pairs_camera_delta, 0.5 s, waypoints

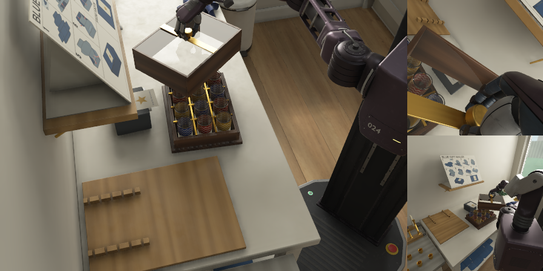R -46 -308 1368, -6 61 79, -86 37 -35, 14, tips 13 25 104, 19 52 105, 5 53 105, -9 35 47, -18 35 43. Base. Camera 1102, 0 -61 -79

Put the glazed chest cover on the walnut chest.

position x=+24 y=+49 z=-38 rotation rx=-0.9 ry=-13.7 rz=-15.6 grip=-14 thumb thumb_x=+1 thumb_y=+12 thumb_z=-4 index index_x=-1 index_y=-7 index_z=-2 middle middle_x=+0 middle_y=-3 middle_z=-2 ring ring_x=+0 ring_y=+1 ring_z=+0 little little_x=+1 little_y=-1 little_z=+1 | base forward=+0 left=+0 turn_left=+0.0
